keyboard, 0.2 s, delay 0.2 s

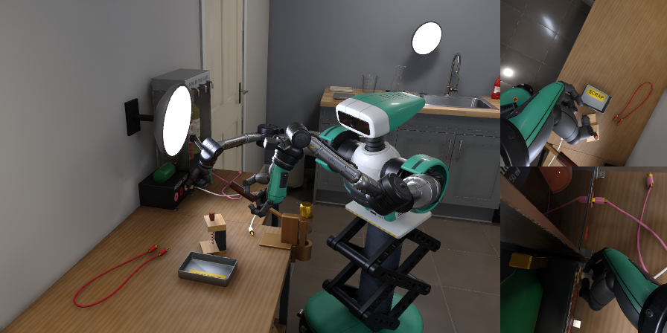R -242 683 1477, -66 70 -28, 29 58 77, 0, tips 14 39 104, 18 60 108, 6 46 62, -11 44 56, -22 42 51. L -3 471 954, -76 54 37, -29 -79 54, 12, tips 18 -28 107, 17 -66 107, 6 -43 74, -10 -40 66, -21 -39 60. Base. Camera 720, 1 37 93, 100 -2 0

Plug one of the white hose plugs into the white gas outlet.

R> s1
